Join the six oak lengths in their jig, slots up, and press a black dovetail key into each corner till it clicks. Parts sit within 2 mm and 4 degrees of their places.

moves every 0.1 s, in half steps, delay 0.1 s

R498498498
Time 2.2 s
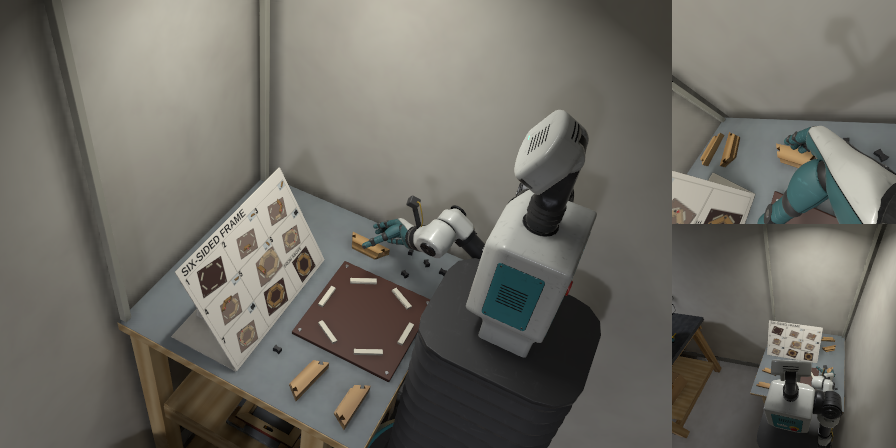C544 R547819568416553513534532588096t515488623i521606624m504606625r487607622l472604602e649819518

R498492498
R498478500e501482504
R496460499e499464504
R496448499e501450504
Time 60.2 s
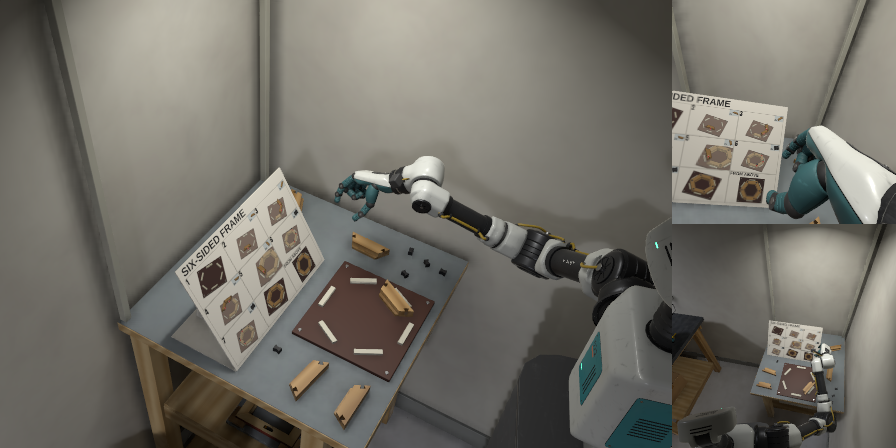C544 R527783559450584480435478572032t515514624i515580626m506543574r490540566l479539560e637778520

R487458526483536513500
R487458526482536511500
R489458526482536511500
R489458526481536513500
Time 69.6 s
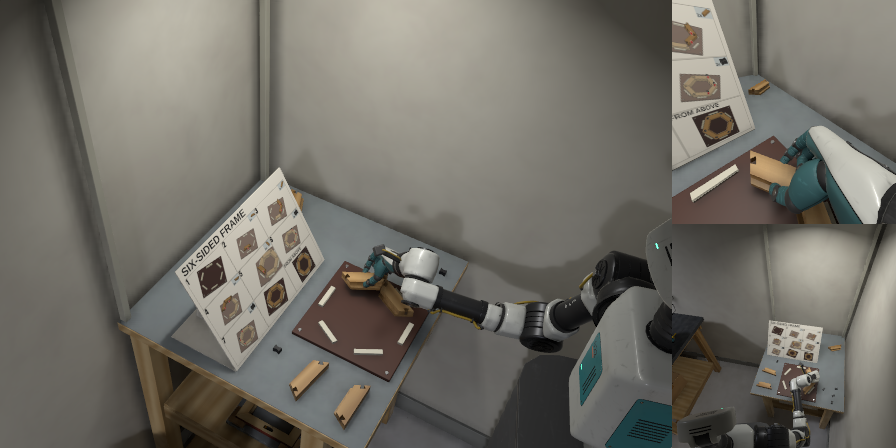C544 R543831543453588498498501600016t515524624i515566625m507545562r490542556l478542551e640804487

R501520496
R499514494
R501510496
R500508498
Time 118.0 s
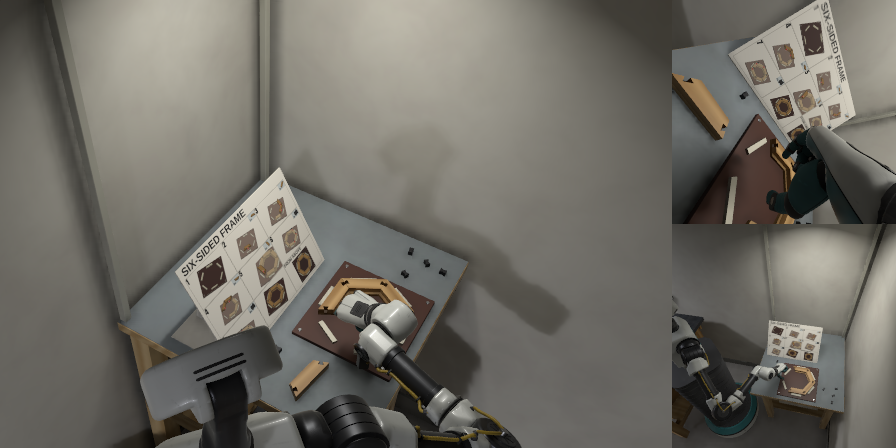C544 R532818494516591539416492553032t515514624i515579625m506543574r490540566l478539560e585774394

R415502436468508516500
R420510439466508518500
R429518445466508516500
R440538453467508514500
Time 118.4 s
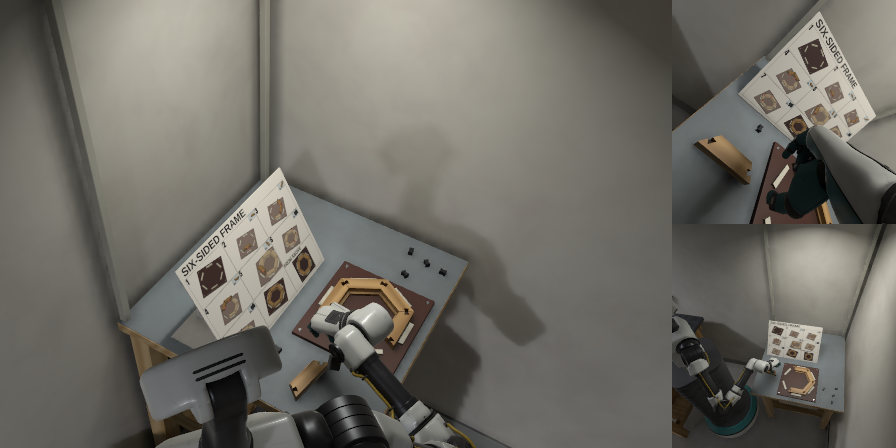C544 R518819483509597521419494558032t515514624i515579625m506543574r490540566l478539560e573788392

R449554459469506512500
R465560473478504508500
R480550486489502504500
R493530496
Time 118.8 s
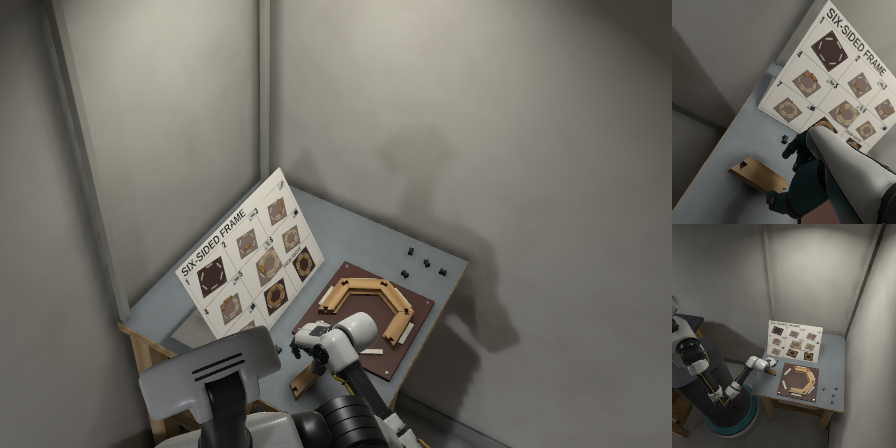C544 R507829474501600501422500563032t515514624i515579625m506543574r490540566l478539560e559798389

hold
R500500500500500500500
hold
hold
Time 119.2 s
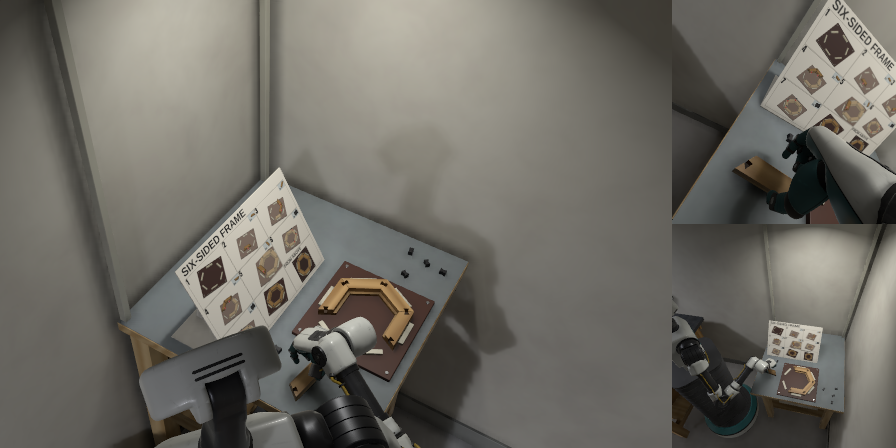C544 R507832473500600500422500563032t515514624i515579625m506543574r490540566l478539560e557800388

R498508498
R500520498500498500500
R500530498
R500530498
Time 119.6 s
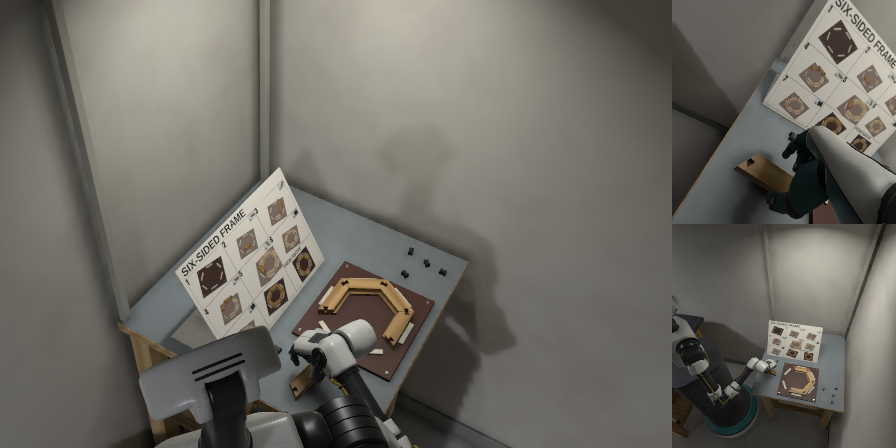C544 R507835473500600500422500562032t515514624i515579625m506543574r490540566l478539560e557800387

R498524498
R498516500
hold
R498500500
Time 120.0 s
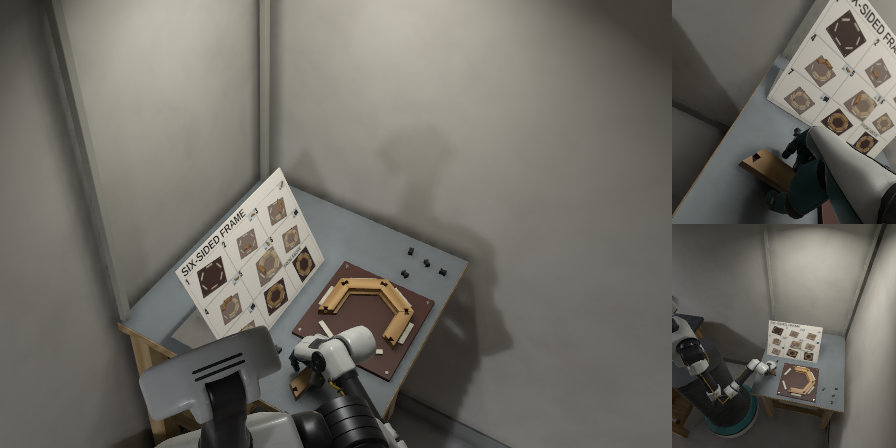C544 R508840473500600500422500562032t515514624i515579625m506543574r490540566l478539560e555801386

hold
hold
Rt500505500i500495500
hold
Rt500505500i500495500
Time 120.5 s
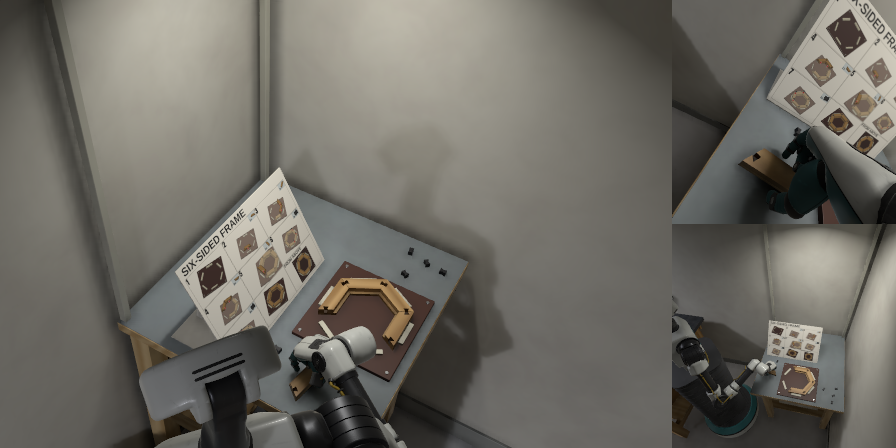C544 R508840473500600500422500562031t515515624i515578625m506543574r490540566l478539560e555801386

Rt500504500i500495500
Rt500504500i500495500
Rt500504500i500495500
Rt500504500i500495500
